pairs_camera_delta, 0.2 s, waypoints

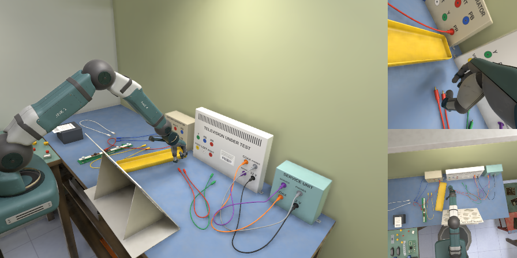R -65 157 1217, 11 96 27, 51 -28 81, 12, tips 18 27 107, 18 66 108, 6 43 74. Base. Camera 720, 5 -90 -43

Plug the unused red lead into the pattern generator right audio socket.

position x=+4 y=+13 z=-11 rotation rx=+3.4 ry=+5.9 rz=+5.5 grip=-1 thumb thumb_x=+1 thumb_y=+0 thumb_z=+0 index index_x=+0 index_y=+1 index_z=+0 middle middle_x=+0 middle_y=+0 middle_z=-1
